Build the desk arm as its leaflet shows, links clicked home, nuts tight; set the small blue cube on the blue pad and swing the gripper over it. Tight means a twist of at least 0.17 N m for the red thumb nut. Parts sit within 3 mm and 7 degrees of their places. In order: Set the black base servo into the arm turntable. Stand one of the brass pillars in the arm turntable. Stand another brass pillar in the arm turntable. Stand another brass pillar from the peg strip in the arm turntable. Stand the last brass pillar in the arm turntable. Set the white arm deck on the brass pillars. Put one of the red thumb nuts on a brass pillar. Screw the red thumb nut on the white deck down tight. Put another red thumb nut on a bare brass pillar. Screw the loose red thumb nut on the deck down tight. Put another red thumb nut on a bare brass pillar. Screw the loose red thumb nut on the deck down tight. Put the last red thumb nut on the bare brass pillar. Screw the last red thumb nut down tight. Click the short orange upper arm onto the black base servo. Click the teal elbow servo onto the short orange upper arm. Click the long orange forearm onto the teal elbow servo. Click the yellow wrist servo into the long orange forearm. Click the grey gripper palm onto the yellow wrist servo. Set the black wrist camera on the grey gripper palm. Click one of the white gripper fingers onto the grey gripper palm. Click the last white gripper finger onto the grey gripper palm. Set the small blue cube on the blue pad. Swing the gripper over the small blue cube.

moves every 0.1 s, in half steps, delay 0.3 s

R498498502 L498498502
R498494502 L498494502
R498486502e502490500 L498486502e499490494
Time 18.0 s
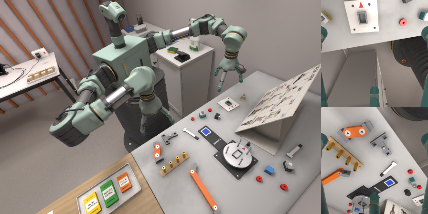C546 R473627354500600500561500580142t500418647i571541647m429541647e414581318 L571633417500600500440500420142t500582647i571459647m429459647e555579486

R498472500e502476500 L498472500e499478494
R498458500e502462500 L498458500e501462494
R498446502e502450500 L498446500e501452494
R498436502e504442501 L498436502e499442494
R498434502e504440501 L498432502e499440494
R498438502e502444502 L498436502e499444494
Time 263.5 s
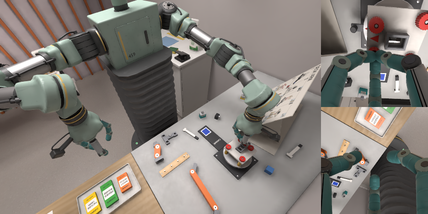C546 R434600311500600500444500583044t500470646i526515646m474515646e364542322 L567647335500600500468500405000t500509645i505497644m493498644e562586406

L498496502500350500500t500502501
L500496502500350500500m499499501e501484494
L500496502500350500500
L501498504500350500500
L499498504500350500500
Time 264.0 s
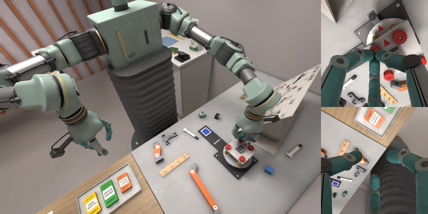C546 R434600311500600500444500583044t500470646i526515646m474515646e364542322 L567646335500600500566500425005t500511646i509495646m491495646e563584406

L499496504500350500500
L501496504500350500500
L501496504500350500500
L501498504500350500500
L501498504500350500500
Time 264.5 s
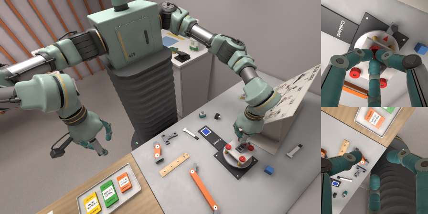C546 R434600311500600500444500583044t500470646i526515646m474515646e364542322 L567646335500600500596500527005t500511646i509495646m491495646e564582406

L501498504500350500500
L501496504500350500500
L499496504500350500500
L499496504500350500500
L498498502500350500500
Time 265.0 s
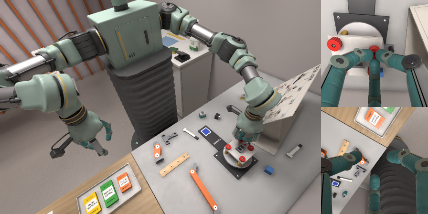C546 R434600311500600500444500583044t500470646i526515646m474515646e364542322 L567646335500600500517500598005t500511646i509495646m491495646e565580406

L500498502500350500500e499480492
L501498504500350500500
L501496504500350500500
L501496504500350500500
L499496504500350500500
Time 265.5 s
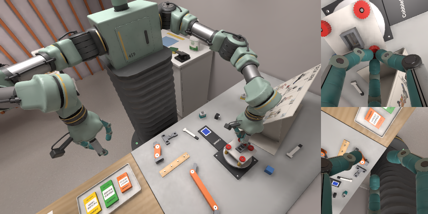C546 R434600311500600500444500583044t500470646i526515646m474515646e364542322 L567646335500600501419499558005t500511646i509495646m491495646e566576405

L499498504500350498500
L501502504500358498500
L500508502500400500500
L499514504500456500500
L498510502500534500500
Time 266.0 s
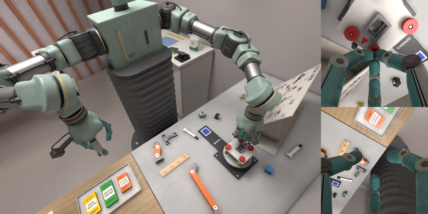C546 R434600311500600500444500583044t500470646i526515646m474515646e364542322 L567646335500600500412500453005t500511646i509495646m491495646e566573405

L499510504500594500500
L499510504500634500500
L499510504500650502500
L499510504500654502500t500501501i501501501
L499510504500654502500m500499501
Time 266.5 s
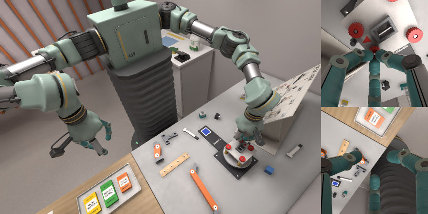C546 R434600311500600500444500583044t500470646i526515646m474515646e364542322 L567647335500600500404500472005t500510646i509494646m491495646e566575405

L499510506500652500500
L499510506500652500500t500501501i502501501
L499510506500652500500
L499510506500654500500
L499510506500654500500t500501501
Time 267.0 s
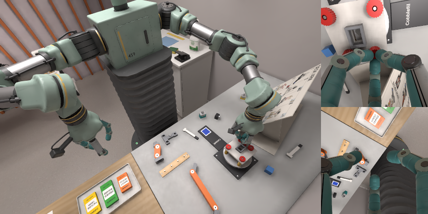C546 R434600311500600500444500583044t500470646i526515646m474515646e364542322 L567647335500600500433500574004t500510646i508494646m491495646e565578405

L501510506500654500500i503501501m500498501
L501510506502652500500e489510496
L501512506502652500500
L501512506500652500500
L501512506500654500500t500502501
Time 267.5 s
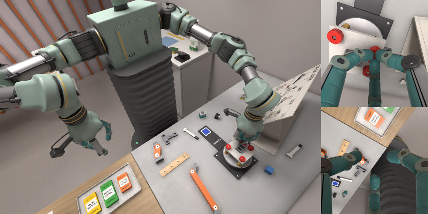C546 R434600311500600500444500583044t500470646i526515646m474515646e364542322 L567647335500600500538500592004t500510647i509495647m491495646e564581406

L501512506500654500500i502500501m499498501
L501512506500654500500
L501512506500652500500
L501512506500652500500i502500501
L501512506500652500500m498498501
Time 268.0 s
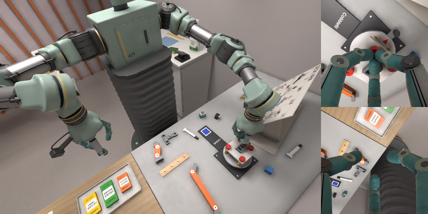C546 R434600311500600500444500583044t500470646i526515646m474515646e364542322 L567647335500600500600500506004t500510647i509495647m492495646e563582405

L501512504500654500500t500503501
L501512504500654500500
L501512504500654500500
L499512506500652500500t500499499
L499512506500644500500m498499501
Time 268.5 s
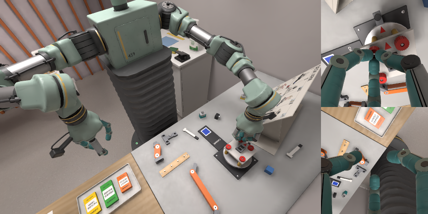C546 R434600311500600500444500583044t500470646i526515646m474515646e364542322 L567647335500600500548500412006t500512647i509494646m491494646e562585405

L499510506500602500500
L501510504500556500500m498499502
Li503501502
hold
hold
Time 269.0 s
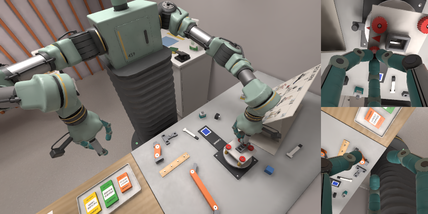C546 R434600311500600500444500583044t500470646i526515646m474515646e364542322 L567647335500600500464500407006t500511646i509494646m491494646e561586405

L499504506
L499496506500492500500e504492499
L499494504500452500500i504501501
L501492504500404500500m497499501
L501494504498368500500
L499494506500354500500i498499499m499501500
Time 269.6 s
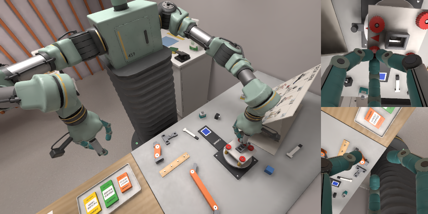C546 R434600311500600500444500583044t500470646i526515646m474515646e364542322 L567647335500600500464501407005t500511646i509495647m491494647e562585406

L499496504500350500500m501501499
L499496504500350500500m502501499
L500498502500350500500
L501496504500350500500i499500500
L501496504500350500500
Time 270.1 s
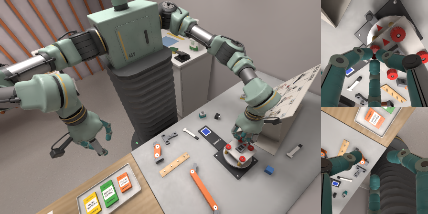C546 R434600311500600500444500583044t500470646i526515646m474515646e364542322 L567646335500600500558500418007t500511646i510494647m489494647e563583406

L501496504500350500500
L501496504500350500500
L501498504500350500500e501484492
L501498504500350500500
L500496502500350500500
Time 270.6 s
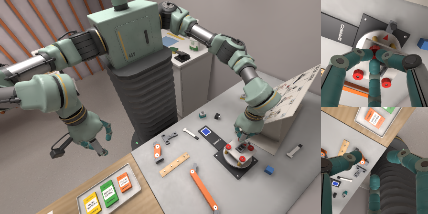C546 R434600311500600500444500583044t500470646i526515646m474515646e364542322 L567646335500600500599500516006t500511646i509494647m490495647e564582406

L499496504500350500500
L499496504500350500500
L499498504500350500500
L500498502500350500500
L501498504500350500500
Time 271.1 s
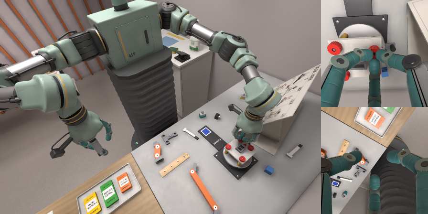C546 R434600311500600500444500583044t500470646i526515646m474515646e364542322 L567646335500600500528500596006t500511646i509494647m490495647e565578406

L501496504500350500500
L499496504500350500500
L501496504500350500500
L499498504500350500500
L501498504500350500500e498480490
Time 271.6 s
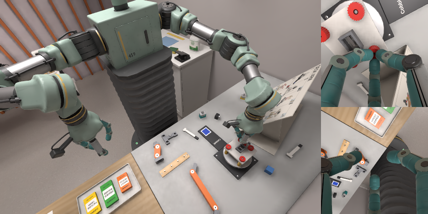C546 R434600311500600500444500583044t500470646i526515646m474515646e364542322 L567646335500600500426500567006t500511646i509494647m490495647e566576405

L500498502500350500500
L500500502500358498500
L498508502500400500500
L499514504500456500500
L499512504500534500500
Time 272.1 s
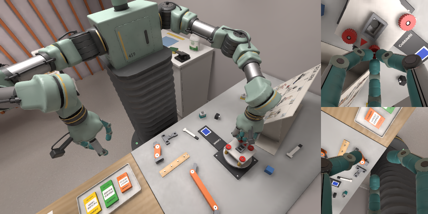C546 R434600311500600500444500583044t500470646i526515646m474515646e364542322 L567646335500600500407500463006t500511646i509494647m490495647e566572404

L499512506500594500500
L499512504500634500500
L499510504500648502500
L499510504500654502500i501500501m500498501
L499510504500654502500i502500501
